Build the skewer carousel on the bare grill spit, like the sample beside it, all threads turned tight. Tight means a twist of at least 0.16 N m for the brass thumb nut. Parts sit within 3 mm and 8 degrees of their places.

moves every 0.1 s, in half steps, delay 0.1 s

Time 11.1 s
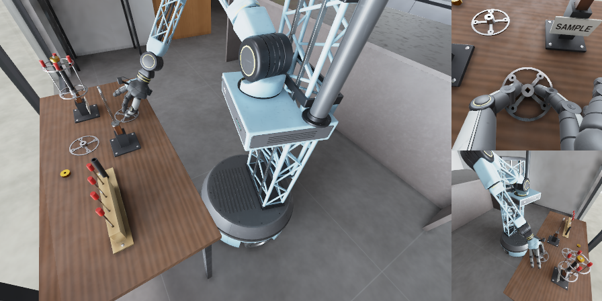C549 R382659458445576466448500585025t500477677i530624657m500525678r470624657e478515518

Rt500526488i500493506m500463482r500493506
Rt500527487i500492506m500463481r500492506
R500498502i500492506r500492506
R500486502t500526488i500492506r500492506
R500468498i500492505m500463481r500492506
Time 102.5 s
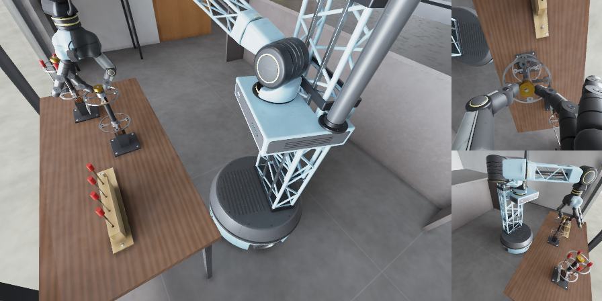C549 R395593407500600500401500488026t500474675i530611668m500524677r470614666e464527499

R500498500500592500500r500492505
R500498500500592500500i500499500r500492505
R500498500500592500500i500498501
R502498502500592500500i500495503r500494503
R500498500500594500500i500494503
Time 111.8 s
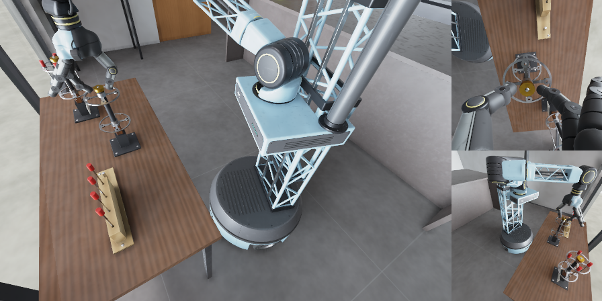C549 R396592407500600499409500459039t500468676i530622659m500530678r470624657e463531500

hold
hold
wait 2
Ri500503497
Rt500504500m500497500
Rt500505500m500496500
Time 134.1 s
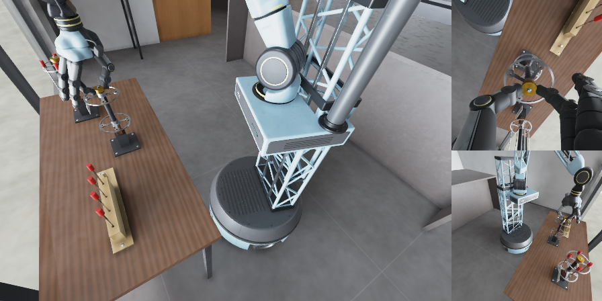C549 R395594407500600499442499418023t500480675i530596676m500527678r470599675e488466443

hold
Rt500500499
Rt500499499m500501499
Rt500494500i500505497m500505500r500505497
Rt500489500i500513492m500506500r500514491
Ri500514491m500504500r500518488
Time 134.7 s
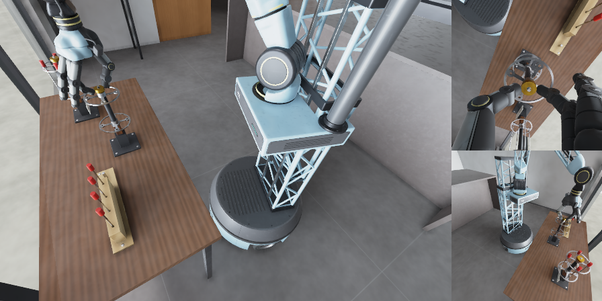C549 R395593407500600499442499419033t500475675i530600674m500531678r470603673e489466443

R500496500t500494500i500515490m500501500r500514490
R500486500t500498500i500515489m500498500r500511491
R500472500i500512491m500497500
R500460500i500507494m500497500r500505496
R500454500
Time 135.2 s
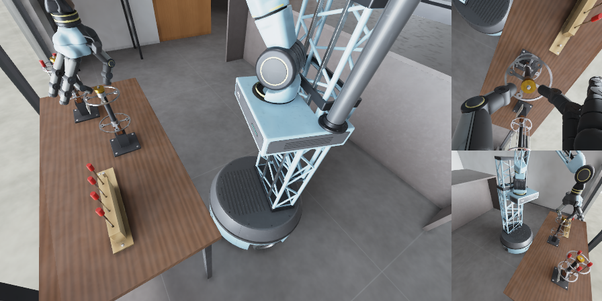C549 R395590407500600499442499419041t500468675i530622660m500532678r470622659e490465443

R500462502i500502498r500501499
R500474502i500503497
hold
R500498500
hold
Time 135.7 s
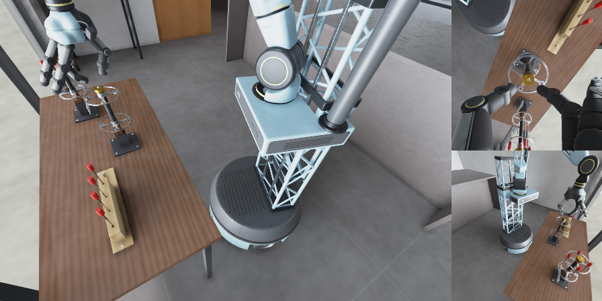C549 R395582407500600499442499419040t500468675i530622659m500531678r470624657e494463441

hold
R496500501507490506500
R487502501514478511500
R476502497522462519500
R465500492528450524500e505492477
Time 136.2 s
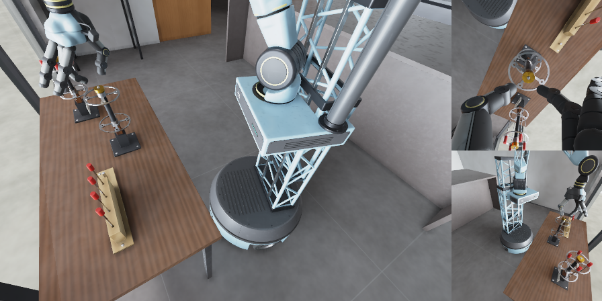C549 R393583408493599507454503411040t500468675i530622659m500531678r470624657e494462439

R452492484531440529500e507492475
R444486474530436531500i500504496
R439482462530432531500
R440480454529430529500
R442476447527428528500
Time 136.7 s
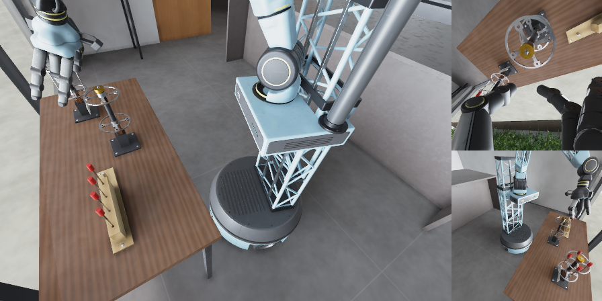C549 R380580402464591519499520402040t500468675i530622659m500531678r470624657e495461434

R446474437527426526500
R452476428528426524500
R457478423528426524500
R466480419528428522500
R477480415528428520500e497500497
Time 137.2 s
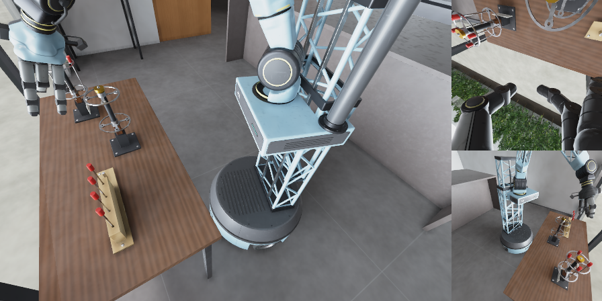C549 R367574385437578508549546426040t500468675i530622659m500531678r470624657e495461430

R484484411529426518500
R492490412529426518500
R501496410529426518500
R509498410529428516500
R518504414529428516500
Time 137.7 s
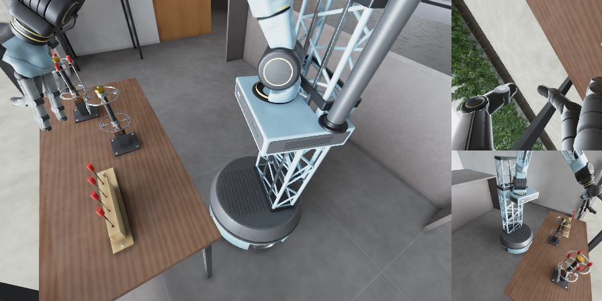C549 R364571362429568483570569481040t500468675i530622659m500531678r470624657e493461429

R525510420530430515500
R529514433528438512500
R525512448522450511500
R525514458518456510500e484510517
R529518461519456508500e470522547
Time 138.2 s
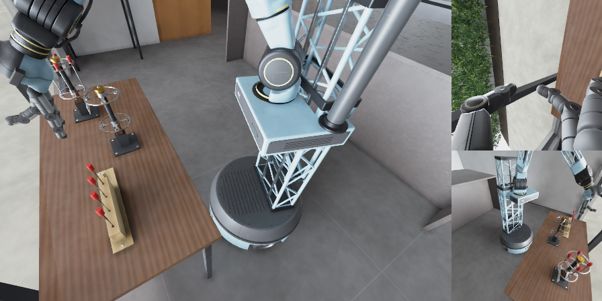C549 R371574345435567464557574534040t500468675i530622659m500531678r470624657e491462428

R530522466521456507500e453538576
R531522468521456507500e447546585
R535524471523454509500e446552580
R539528472523452509500e445556574
R542532476525452507500
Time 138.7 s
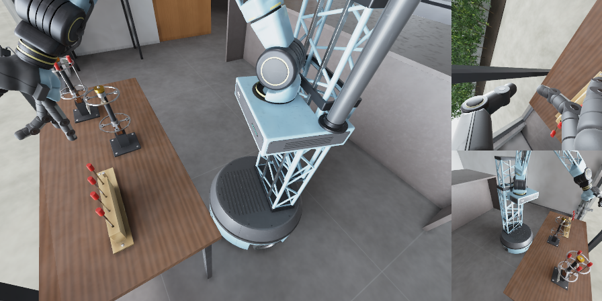C549 R379580336446571454532567566040t500468675i530622659m500531678r470624657e480471443

R543536483525450507500
R546542487529448508500
R548548494531444507500
R551552503533442507500
R548554512535440508500
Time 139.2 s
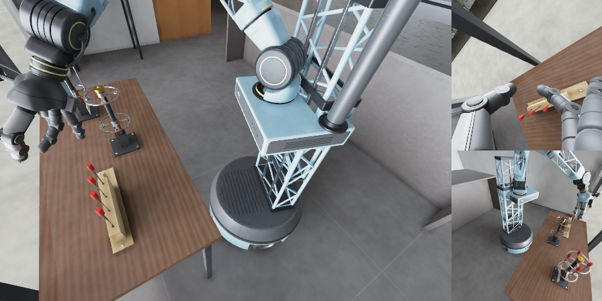C549 R392592333464581453488545588040t500468675i530622659m500531678r470624657e464491461

R548558525539436508500
R544560534543436509500
R534558544541440509500
R522548548539446510500
R513540544533456507500
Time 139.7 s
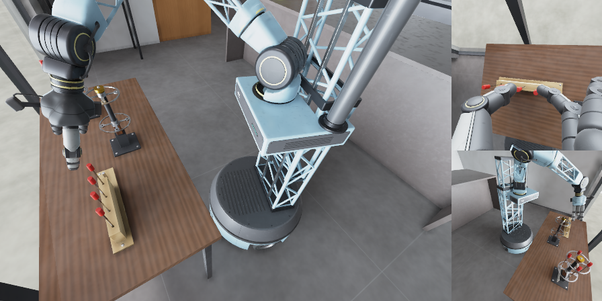C549 R402605341477592467443515581040t500468675i530622659m500531678r470624657e457501465

R509530537527466506500
R503518523518480504500
hold
R500500502
hold
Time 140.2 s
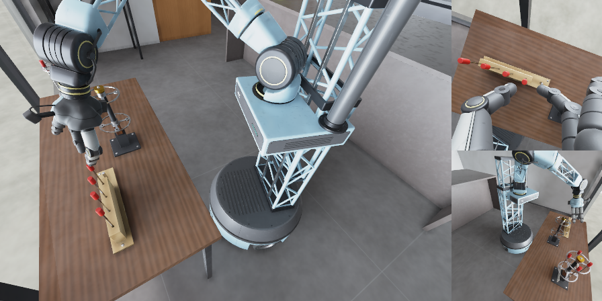C549 R403610348479595478427500569040t500468675i530622659m500531678r470624657e455503464

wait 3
R499512494t500502500i500503498m500498500
R498524489t500504500m500496500
R497538487m500496500
R498544489t500504500m500496500
R500538492t500505499i500499501m500492498r500498501
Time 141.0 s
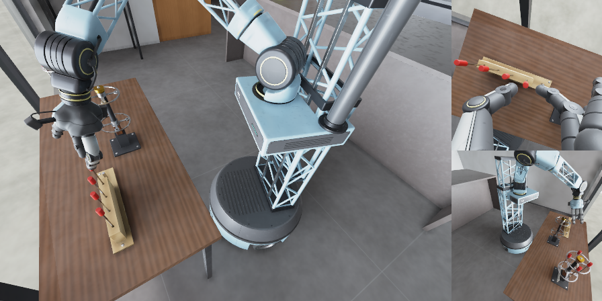C549 R403615346479595478428500569034t500470675i530624657m500527678r470624657e453505462

R501526496t500500501i500501500m500500501r500501500
R500512500t500502499i500500501m500496499r500501500
Rt500510497i500496504m500485495r500497503
R500500500t500501500i500500499m500501500r500500501
Rt500498501i500501499m500505502r500501499
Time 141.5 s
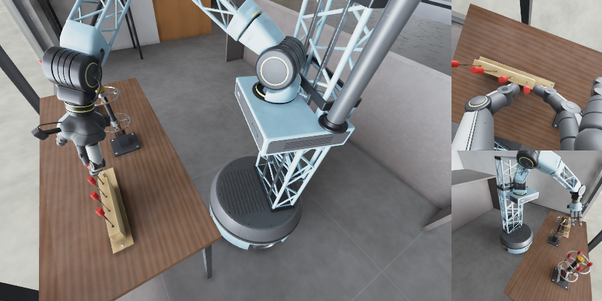C549 R403621345479595478428500569015t500477674i530623659m500516675r470622660e450507460

hold
Rr500502498
Rt500502501m500497501
Rt500504500m500495500
Rt500504500m500495500
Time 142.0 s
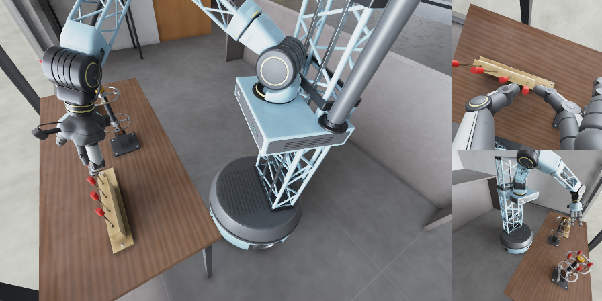C549 R403621345479595478428500569025t500475676i530624657m500522678r470625657e450507460

Rt500505500m500494500
Rt500504500m500495500
Rt500504500m500495500
Rt500505500m500494500
Rt500499500m500499499
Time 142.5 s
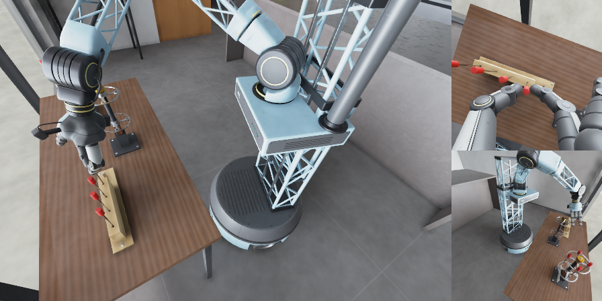C549 R403621345479595478428500569012t500480676i530624657m500515679r470625657e450507460

Rt500503499i500499501m500494497r500498502
Rt500506497i500493506m500489495r500493506
Rt500510496m500486494r500493506
Ri500492506r500492506
R500494500i500492506r500492506
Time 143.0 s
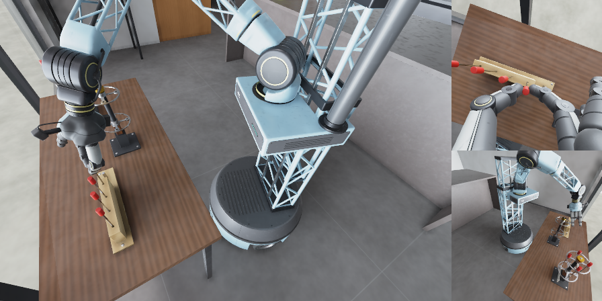C549 R403621345479595478428500569009t500481675i530619662m500513677r470619662e450507460

R500484500i500492506r500492506
R500472500i500492505r500492505
R500462500i500492505r500492505
R500452500i500492505r500492505
R500440500i500492505r500492505
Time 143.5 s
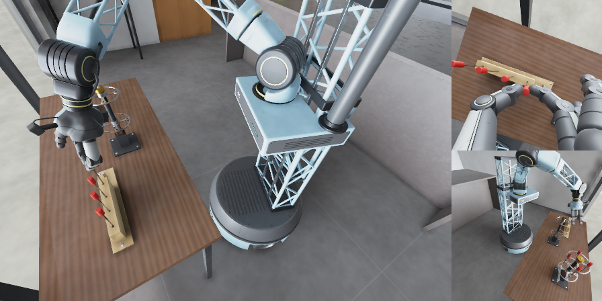C549 R403616345479595478428500569008t500482675i530607670m500513677r470607670e452505461

R498432500i500493504r500492504
R498432500
R500442500
R500458500i500498501r500496501
R500474500
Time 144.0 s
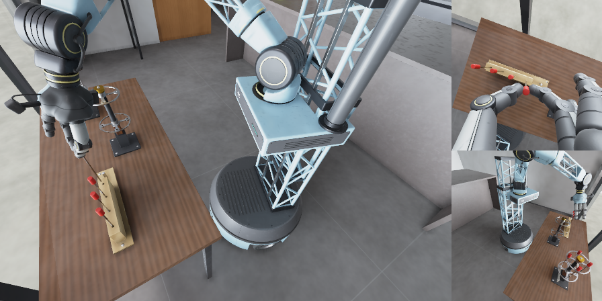C549 R403599345479595478428500569008t500482675i530599675m500513677r470597675e458499463

hold
R500498500
hold
hold
R492490510500506500500
R481478522500514500500
